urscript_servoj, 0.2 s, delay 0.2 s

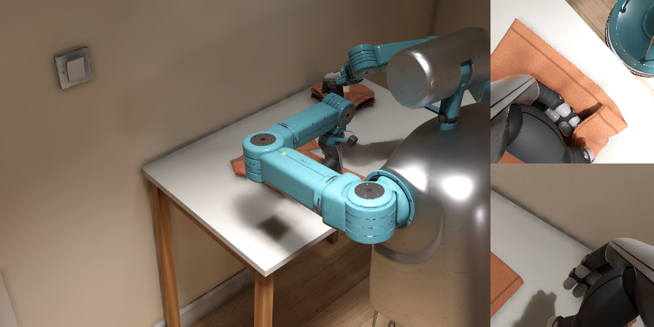R joints 108 44 -92 108 55 -86 86, 598 -211 113, 0 1 -100, 94 -34 0, 36, tips 15 21 124, 21 72 126, 4 73 125. L joints 96 4 -91 92 82 -100 0, 427 28 36, -2 74 -67, -2 67 74, 25, tips 15 -28 124, 21 -66 125, 4 -70 126. Torso joints 181. Base. Camera -419 1008 1097, 60 -52 -60, -66 -75 0
servoj([1.8778, 0.7596, -1.6045, 1.8781, 0.9678, -1.4997, 1.4978]) # right
rq_move(158) # right
set_thumb([0.015, 0.021, 0.124]) # right
set_index([0.021, 0.072, 0.126]) # right
set_middle([0.004, 0.073, 0.125]) # right
servoj([1.6825, 0.0651, -1.5890, 1.6053, 1.4317, -1.7382, 0.0018]) # left
rq_move(190) # left
set_thumb([0.015, -0.028, 0.124]) # left
set_index([0.021, -0.066, 0.125]) # left
set_middle([0.004, -0.070, 0.126]) # left
set_torso([0.181])
set_base([0.000, 0.000, 0.0000])

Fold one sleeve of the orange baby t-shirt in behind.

rq_move(159) # right
set_middle([0.004, 0.073, 0.126]) # right
servoj([1.6798, 0.1089, -1.4995, 1.6719, 1.4338, -1.6667, 0.0485]) # left
rq_move(194) # left
set_middle([0.004, -0.066, 0.125]) # left
